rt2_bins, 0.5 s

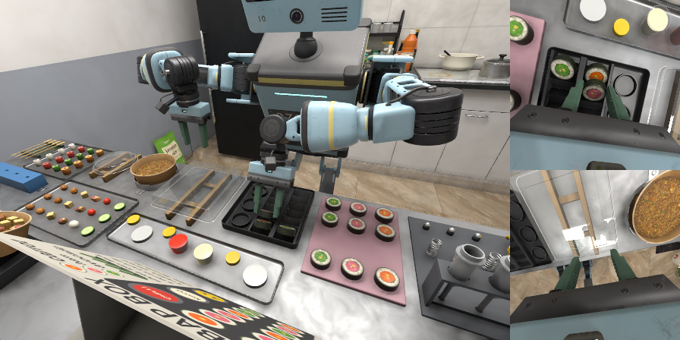R 413 -261 954, 1 0 -100, 0 -100 0, 56. L 515 10 847, 43 1 -90, 0 -100 0, 42. Base. Camera 948 187 1273, -76 -36 -54, -40 92 -5

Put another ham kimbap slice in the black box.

0 128 128 128 128 128 128 126 128 128 126 128 128 128 123 128 128 128
